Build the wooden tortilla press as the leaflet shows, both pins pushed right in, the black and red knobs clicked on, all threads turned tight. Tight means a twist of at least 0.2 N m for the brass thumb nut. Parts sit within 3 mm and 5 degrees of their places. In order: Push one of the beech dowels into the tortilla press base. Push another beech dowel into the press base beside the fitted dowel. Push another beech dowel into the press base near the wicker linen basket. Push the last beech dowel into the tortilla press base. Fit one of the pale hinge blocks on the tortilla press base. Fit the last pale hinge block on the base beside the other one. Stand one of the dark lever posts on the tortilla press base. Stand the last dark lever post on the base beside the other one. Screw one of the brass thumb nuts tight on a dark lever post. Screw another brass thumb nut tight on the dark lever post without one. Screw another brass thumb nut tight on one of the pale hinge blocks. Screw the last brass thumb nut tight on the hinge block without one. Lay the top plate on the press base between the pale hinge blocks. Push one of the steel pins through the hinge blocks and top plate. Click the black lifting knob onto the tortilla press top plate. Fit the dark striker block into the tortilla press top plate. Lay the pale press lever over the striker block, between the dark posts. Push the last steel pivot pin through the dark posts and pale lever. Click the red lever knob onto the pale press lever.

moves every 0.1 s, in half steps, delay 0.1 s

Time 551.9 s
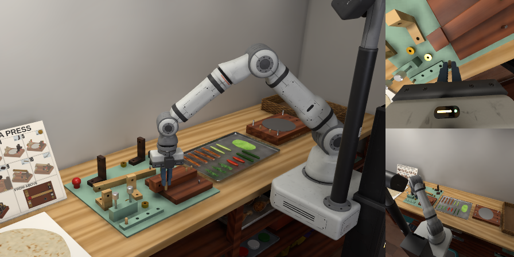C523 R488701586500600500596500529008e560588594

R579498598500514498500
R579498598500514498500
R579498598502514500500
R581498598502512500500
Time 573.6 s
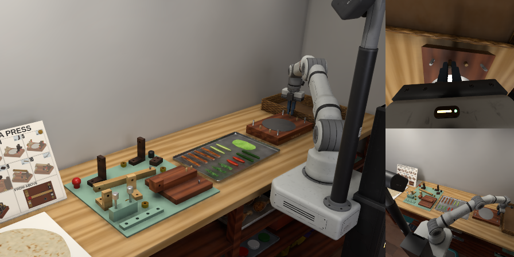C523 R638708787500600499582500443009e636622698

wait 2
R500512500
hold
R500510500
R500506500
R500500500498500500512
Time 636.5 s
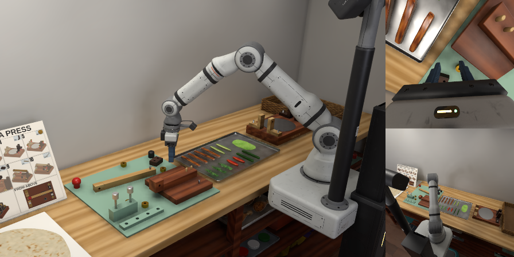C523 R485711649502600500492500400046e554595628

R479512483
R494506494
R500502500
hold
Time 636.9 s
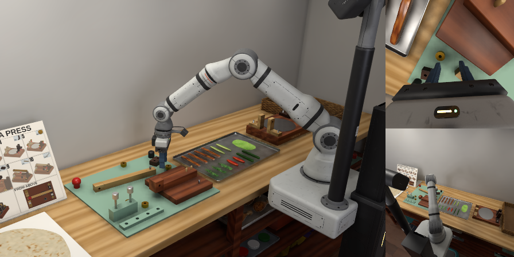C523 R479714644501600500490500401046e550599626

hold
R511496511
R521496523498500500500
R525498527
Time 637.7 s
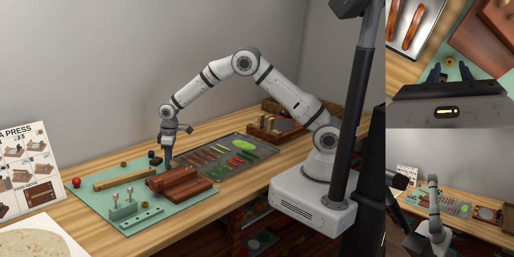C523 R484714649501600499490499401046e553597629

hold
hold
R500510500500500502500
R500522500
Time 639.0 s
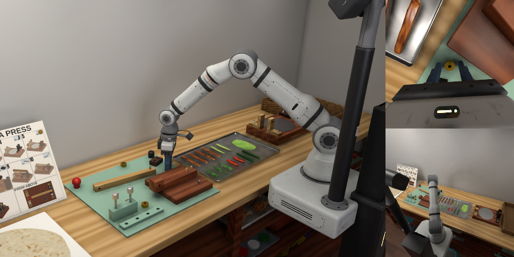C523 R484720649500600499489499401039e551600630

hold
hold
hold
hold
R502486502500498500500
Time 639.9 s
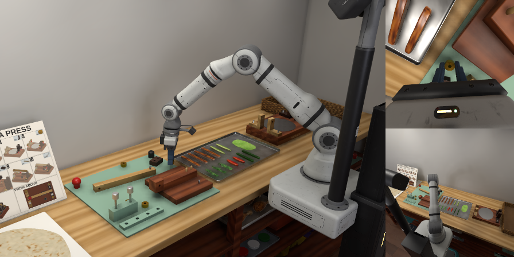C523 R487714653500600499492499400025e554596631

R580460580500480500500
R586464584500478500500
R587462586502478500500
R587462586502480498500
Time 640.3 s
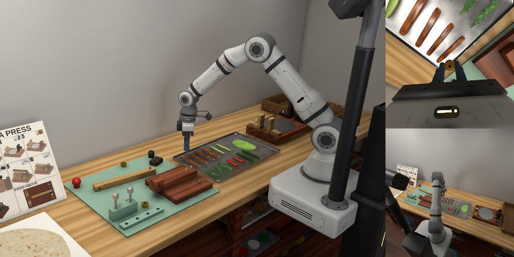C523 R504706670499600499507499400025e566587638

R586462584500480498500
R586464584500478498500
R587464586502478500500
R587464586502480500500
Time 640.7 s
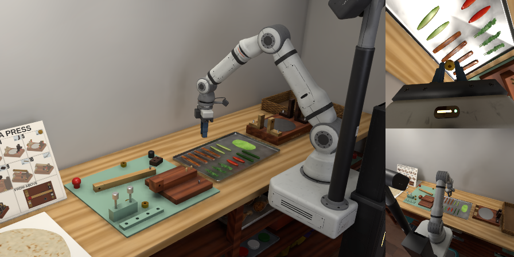C523 R523698688499600499523499403025e578580645

R587462586500480498500
R584462584500478498500
R584462584502478500500
R586466584502478500500
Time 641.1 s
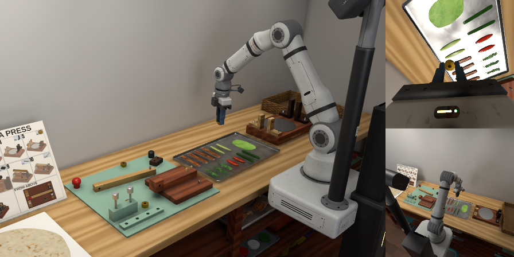C523 R541690707499600499538499408025e590576650

R587468586500480498500
R587476588500480498500
R587486588502478500500
R589496587502478500500
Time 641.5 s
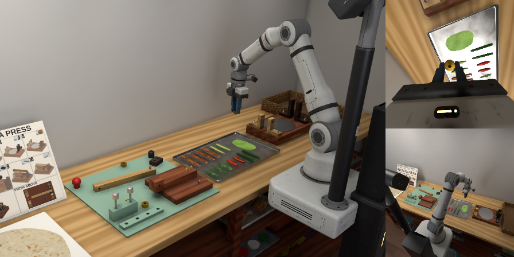C523 R560684725500600499553499415025e599576657

R591502587500478500500
R589504587500478498500
R589506587502478498500
R589504587502478500500
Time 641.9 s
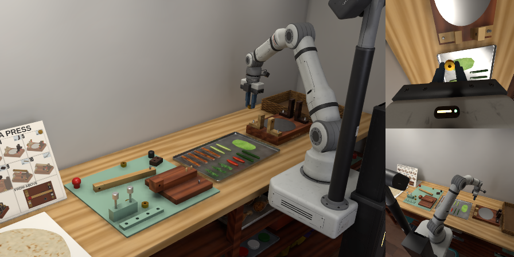C523 R580684745500600499566499425025e607580667

R591504587502478500500
R591504587500478500500
R589504587500478500500
R589504589502478500500
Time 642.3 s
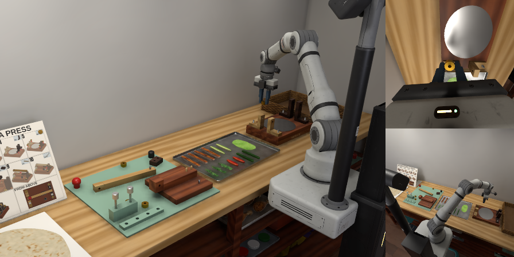C523 R599685764499600498578499437025e615589679

R589504587502478500500
R589504587500478498500
R589506585500478498500
R578516578502478500500
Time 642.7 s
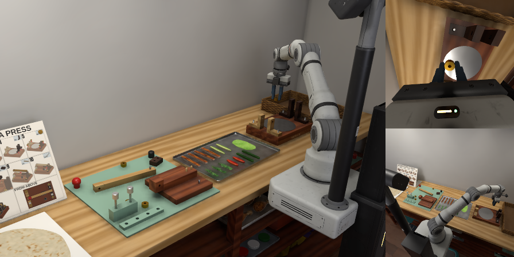C523 R618686783500600498587499451025e624605692

R563526565502476500500
R540544540502476500500
R519560519502478500500
R504552506502484500500
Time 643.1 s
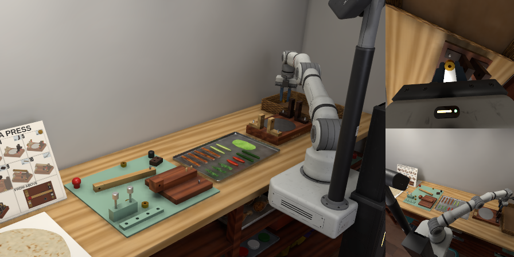C523 R630694795500600499595500467025e630628702

R500536502500490500500
R500520500
R500510500
hold
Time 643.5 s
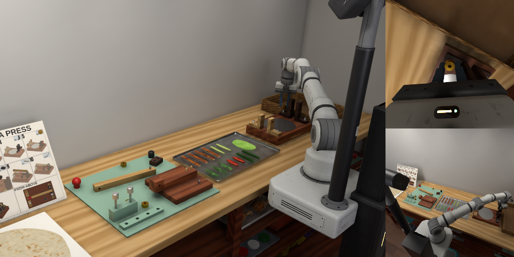C523 R630702795500600499596500474025e631632703

hold
hold
R500502498
R500506498
R498510500502500500500
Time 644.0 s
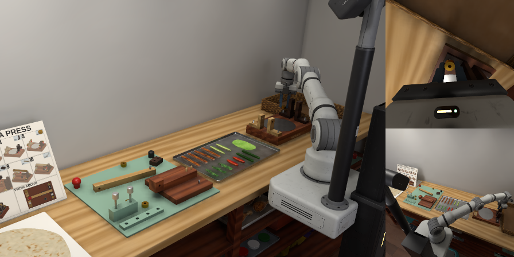C523 R630702795500600499596500473025e631632703

R498512500
R500510500
R500508500
hold
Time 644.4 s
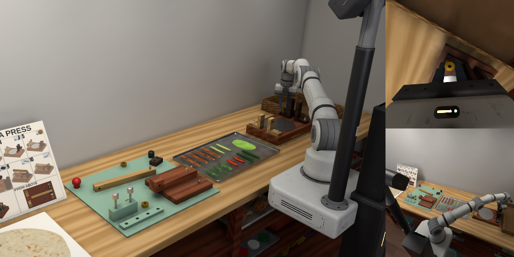C523 R630704795500600500596500473025e631632703

hold
hold
R500504500
R500510500
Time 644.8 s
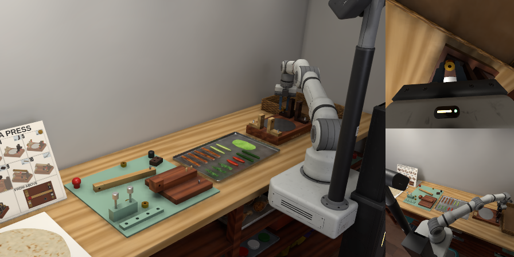C523 R630705795500600500596500473025e631632703

hold
R500504502500508500500
R500504502500548502500
R500504502500592502500
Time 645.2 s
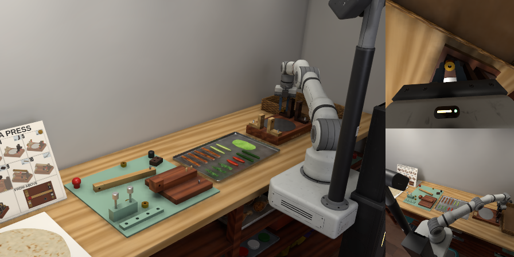C523 R630706795500600500594500467025e631632704

R500504502500614500500
R500504502500620500500
R500504500500620500500
R502504500500620500500
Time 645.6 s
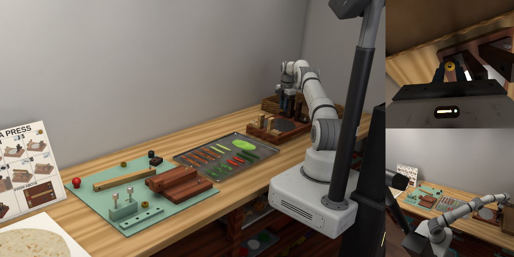C523 R630706795500600500539500408025e631633704

R502504500500620500500
R502504500500620500500
R502504500500620500500
R502504500500620500500
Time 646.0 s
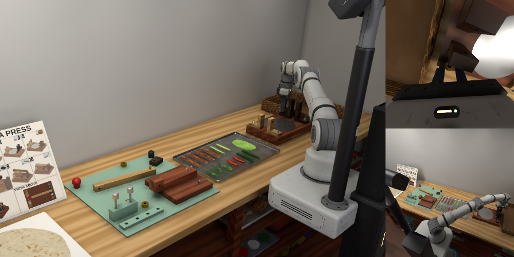C523 R630706795500600500453500412025e631633704

R502504498500620500500
R500504498500620500500
R500504498500620500500
R500504498500620502500
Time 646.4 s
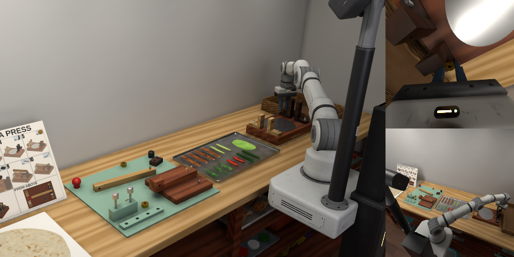C523 R630706795500600500402500480025e631632704

R500504498500620502500
R500504498498620502500
R500504498498620502500
R498504498500620502500
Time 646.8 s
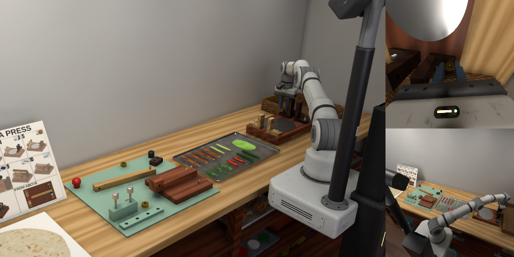C523 R630706795500600500423500564025e631633704

R498504498500620500500
R498504498500620502500
R498504500500620502500
R498504500500620500500
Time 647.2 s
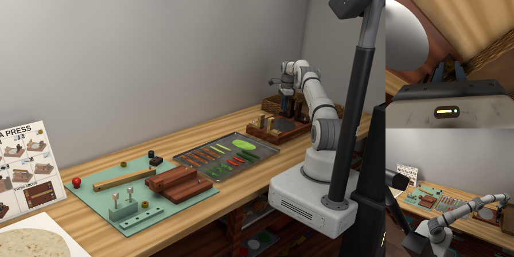C523 R630706795500600500501500600025e631632704

R498504500500620500500
R498504500500620502500
R498504500500620502500
R498502500500612500500
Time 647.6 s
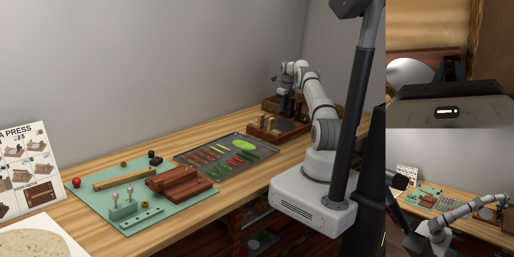C523 R630706795500600500578500562025e631632704

R498502500500570500500
R500502502500526502500
hold
hold
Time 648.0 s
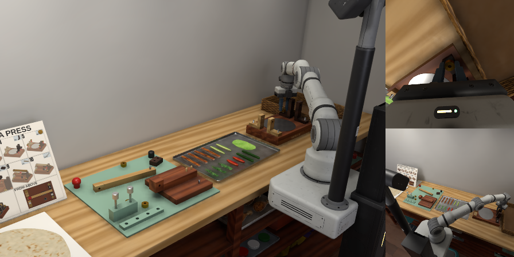C523 R630706795500600500597500525025e631632704

R500502502500500500510
R500500502500492500509
R500500502500454500500
R500498498500412500500
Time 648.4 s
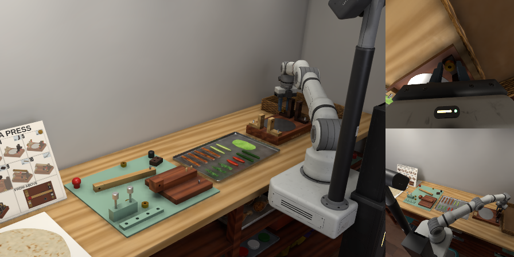C523 R630707795500600500595500531034e631633704

R500498498500390500500
R500498500500386500500
R500500500500388500500
R500500500500388500500
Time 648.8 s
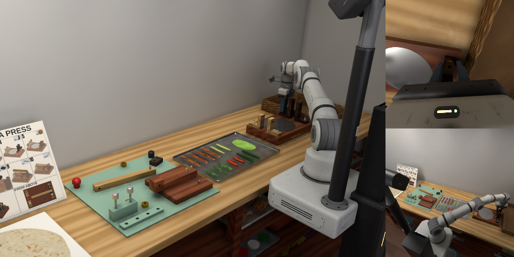C523 R630706795500600500544500590034e631632704

R500500500500388500500
R500500500500388500500
R500500500500386500500
R500498498500386500500
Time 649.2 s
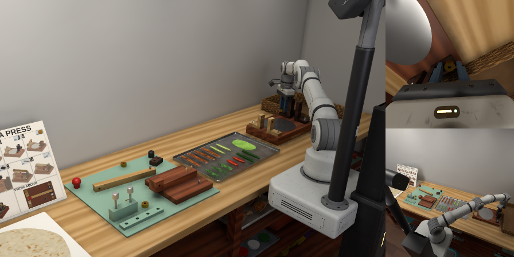C523 R630706795500600500462500593034e631632704

R500500498500388500500
R500500500500388500500
R502500500500388500500
R502498500500386500500
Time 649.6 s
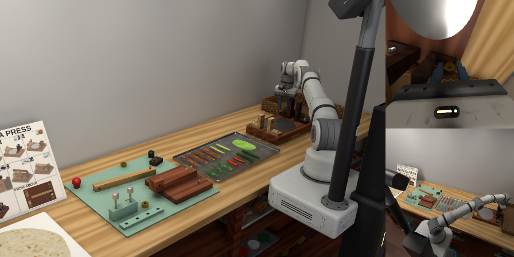C523 R630706795499600500406499533034e631632703

R500498500500386500500
R500500500500388500500
R500500500500388500500
R500500500500388500500
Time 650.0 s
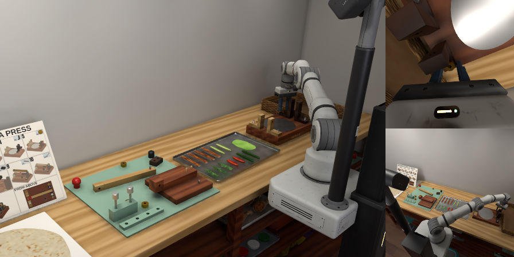C523 R630706795499600500413499451034e631633704

R500500500500388498500
R500500500502386500500
R500500498502386500500
R502498498500388500500
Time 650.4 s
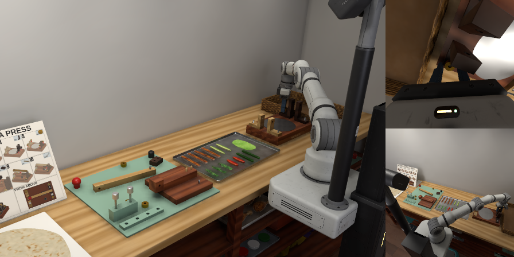C523 R630707795499600500479500402034e631633704

R500498500500388500500
R500500502500388500500
R500500500500386500500
R500500498500394500467
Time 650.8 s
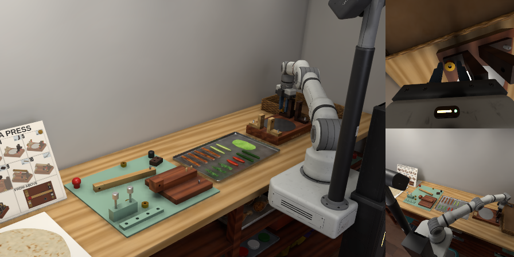C523 R630706795499600499559500419034e631633704

R500500500502434500500
hold
R500498500500496500500
hold
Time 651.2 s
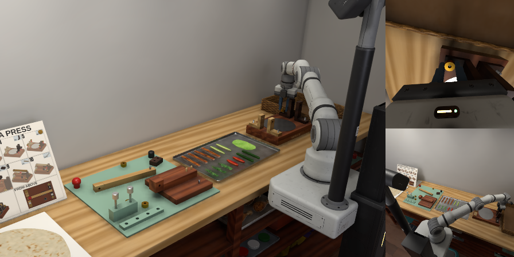C523 R630706795500600500586500449025e631632703

hold
R500500500500508500500
R500500500500548500500
R500500500500590500500
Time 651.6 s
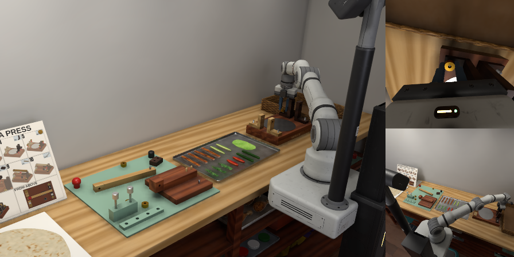C523 R630706795499600500583500444025e631633704

R500500500500610500500
R500500500500612500500
R500500500500612500500
R500500500500612500500
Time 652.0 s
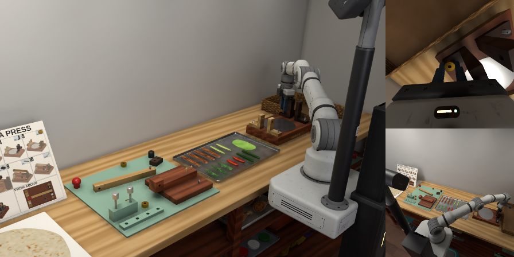C523 R630706795500600500517500401025e631632704

R500500500500614500500
R500500500500614502500
R500500500500612502500
R500500500500612500500
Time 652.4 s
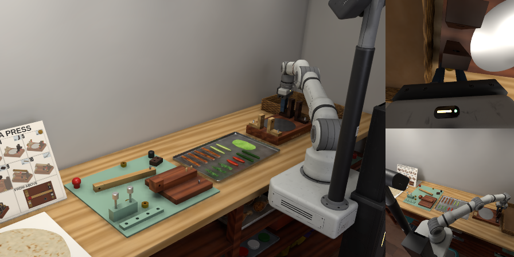C523 R630706795500600500437500422025e631632703

R500500500498614500500
R500500500500614502500
R500500500500612502500
R500500500500612500500
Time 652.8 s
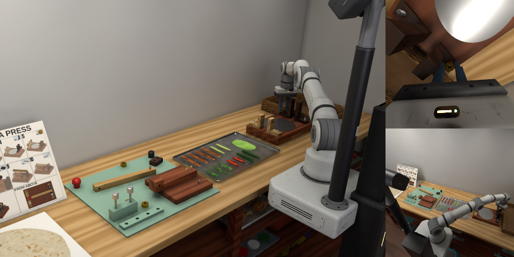C523 R630707795500600500400500496024e631632704

R500500500500614500500
R500500500500614502500
R500500500500612502500
R500500500500612500500
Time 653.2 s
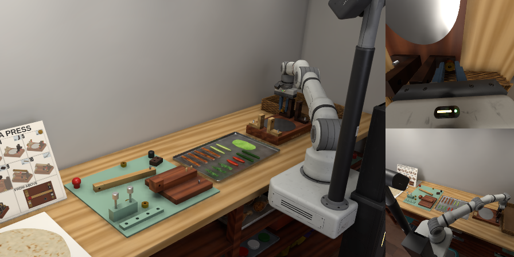C523 R630707795500600500430500572024e631633704

R500500500500614500500
R500500500500614500500
R500500500500612500500
R500500500500612500500
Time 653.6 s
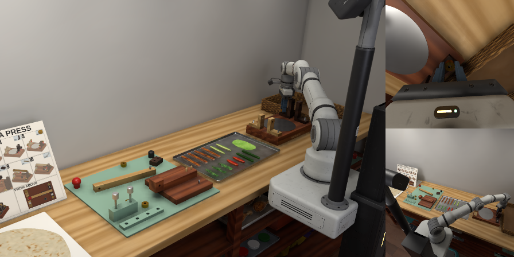C523 R630707795500600499508501600024e631633704

R500500500500612500500
R500500500500614500500
R500500500500614500500
R500500500500606500500
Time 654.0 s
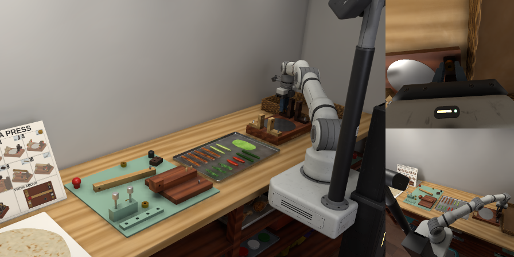C523 R630707795500600499580501560024e631633704

R500500500500566500500
hold
hold
R500500500500500500500
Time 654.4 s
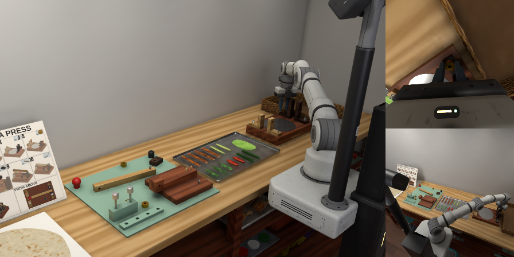C523 R630707795500600499597500525024e631633704

R500500500500500500510
R500500500500500500509
hold
hold
R500498500500492500500
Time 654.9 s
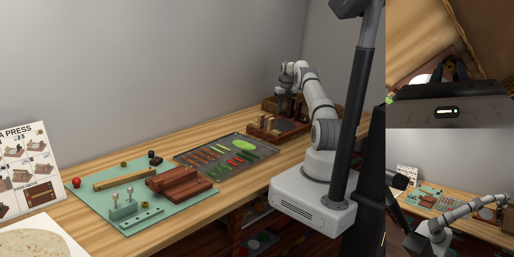C523 R630707795500600499597500525033e631633704

R500498500500454500500
R500500500500412500500
R500500498500390500500
R500500498500386500500
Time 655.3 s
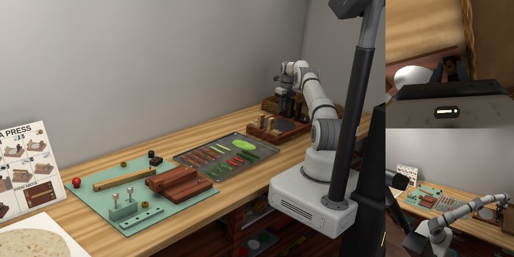C523 R630707795500600499577501564033e631633704

R500498500500388500500
R500500500500388500500
R500500500500388500500
R500498500500388502500
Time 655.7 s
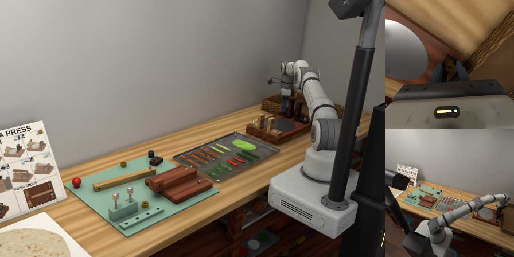C523 R630707795500600500503500600033e631633704

R500500500500386500500
R502500500500386500500
R500500500500388500500
R500500500500388500500
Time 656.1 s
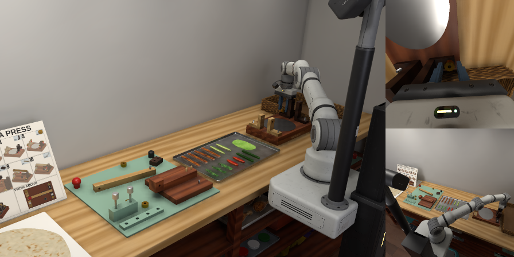C523 R630707795500600500427500569033e631633704

R500500498500386500500
R500498498500386500500
R500498500500388500500
R500500500500388500500
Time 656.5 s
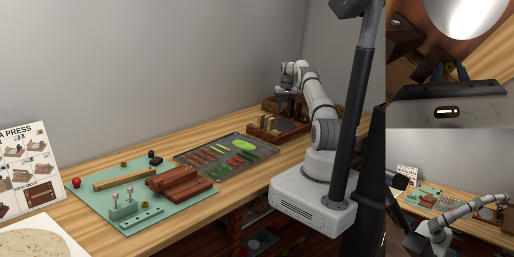C523 R630707795499600500400499491033e631633704

R500500500500388500500
R500498500500388500500
R502500500500388500500
R500502500502386500500
